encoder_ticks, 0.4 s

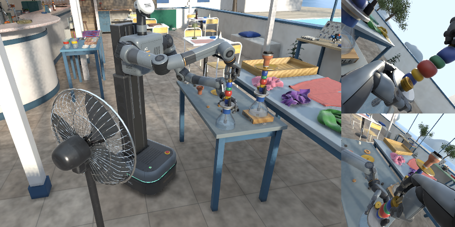R joints 78 23 -47 64 89 -75 -24, 655 74 1021, -8 2 -100, 25 97 0, 28, tips 17 20 123, 25 64 125, 6 65 124, -13 40 67. L joints 16 19 -10 84 91 -40 21, 647 81 843, 7 -99 -9, -99 -8 11, 80, tips 20 -1 126, 29 -105 124, 6 -88 125, -17 -97 121. Torso joints 621. Base. Camera 1142 -1258 1492, -51 73 -45, 83 56 -1
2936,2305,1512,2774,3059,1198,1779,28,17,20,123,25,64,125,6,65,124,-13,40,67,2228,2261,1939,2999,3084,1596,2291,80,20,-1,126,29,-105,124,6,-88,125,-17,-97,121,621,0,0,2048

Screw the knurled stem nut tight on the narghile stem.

2895,2368,1454,2947,2870,1270,2184,9,19,46,117,24,54,121,6,57,121,-13,40,63,2230,2261,1939,2991,3086,1594,2289,65,22,-41,124,25,-76,129,6,-88,125,-17,-97,121,620,0,0,2048
